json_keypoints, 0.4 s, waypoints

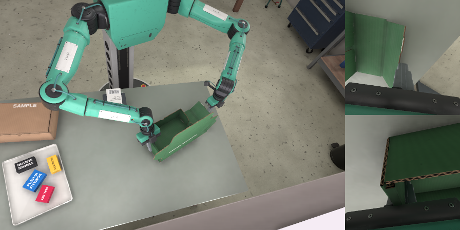R 668 -204 22, 42 2 -91, -6 100 -1, 9. L 643 190 73, 1 -8 -100, -6 99 -8, 0. Base. Camera 976 -490 1058, -35 40 -85, 54 82 17
{"right": {"points": [618.2, -206.0, 131.6, 668.9, -218.2, 22.6, 667.2, -189.3, 22.4]}, "left": {"points": [642.1, 199.4, 192.9, 642.8, 199.6, 72.5, 644.0, 179.7, 74.1]}, "base": [0.0, 0.0, 0.000]}

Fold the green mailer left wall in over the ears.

{"right": {"points": [616.9, -204.4, 128.4, 669.4, -215.5, 20.2, 667.9, -188.8, 20.1]}, "left": {"points": [642.2, 202.3, 180.7, 644.2, 165.7, 65.9, 645.3, 146.4, 74.0]}, "base": [-0.1, 0.1, 0.000]}
